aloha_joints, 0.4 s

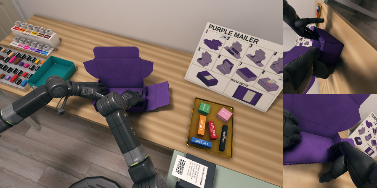R joints 32 11 -44 99 -2 -91 53, 499 -69 55, 3 -1 -100, 98 -18 3, 96, tips 15 -12 123, 21 104 125, 4 107 126, -13 106 121, -28 103 103. L joints 27 25 -35 94 45 -51 -65, 535 101 27, 61 7 -79, -11 99 0, 4, tips 17 -40 122, 18 -60 124, 5 -58 124, -13 -56 120, -27 -57 109. Torso joints 335. Base. Camera 132 -253 754, 54 18 -83, 34 -94 2
[0.464, 0.434, -0.616, 1.635, 0.781, -0.886, -1.141, 0.05, 0.017, -0.040, 0.122, 0.018, -0.060, 0.124, 0.005, -0.058, 0.124, -0.013, -0.056, 0.120, -0.027, -0.057, 0.109, 0.557, 0.197, -0.767, 1.733, -0.034, -1.587, 0.928, 1.00, 0.015, -0.012, 0.123, 0.021, 0.104, 0.125, 0.004, 0.107, 0.126, -0.013, 0.106, 0.121, -0.028, 0.103, 0.103, 0.335, 0.000, 0.000, 0.000]

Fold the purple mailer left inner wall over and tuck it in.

[0.462, 0.434, -0.615, 1.635, 0.784, -0.883, -1.142, 0.00, 0.020, -0.062, 0.113, 0.020, -0.041, 0.116, 0.005, -0.048, 0.119, -0.012, -0.054, 0.119, -0.027, -0.057, 0.109, 0.581, 0.235, -0.766, 1.720, 0.138, -1.479, 0.740, 1.00, 0.015, -0.012, 0.123, 0.021, 0.106, 0.124, 0.004, 0.107, 0.125, -0.013, 0.106, 0.122, -0.028, 0.104, 0.102, 0.335, 0.000, 0.000, 0.000]
